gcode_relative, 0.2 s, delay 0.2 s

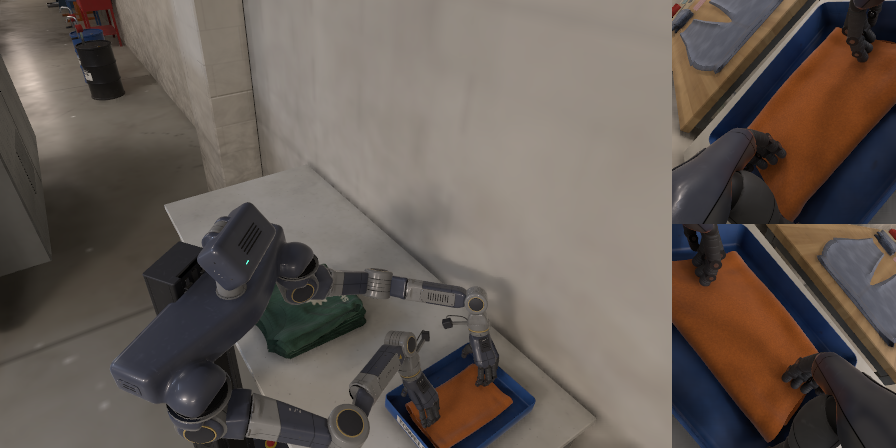R 466 187 43, -18 6 -98, 93 -32 -19, 80, tips 15 -1 125, 21 94 125, 4 94 125, -13 95 122, -27 96 107. L 590 371 43, -13 14 -98, -64 74 19, 80, tips 15 1 124, 21 -94 125, 4 -94 125, -12 -95 122, -27 -94 108. Base. Camera 544 -591 1231, -32 75 -59, 92 39 -1

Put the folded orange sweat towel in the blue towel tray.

T1 G91 G1 X0.3 Y-0.7 Z22.1 A-0.4 B-1.3 C0.0 S86.7
T1 M100 (thumb) 0.0 -2.0 0.0
T1 M100 (index) 0.0 1.5 0.0
T1 M100 (middle) 0.0 2.5 0.0
T1 M100 (ring) 0.0 1.9 0.0
T1 M100 (little) 0.0 1.2 -0.1
T2 G91 G1 X0.5 Y-0.8 Z21.8 A-1.2 B-1.0 C0.0 S86.4
T2 M100 (thumb) -0.1 2.0 0.0
T2 M100 (index) 0.0 -1.9 0.0
T2 M100 (middle) 0.0 -1.9 0.0
T2 M100 (ring) 0.0 -1.9 0.0
T2 M100 (little) -0.1 -1.2 -0.1
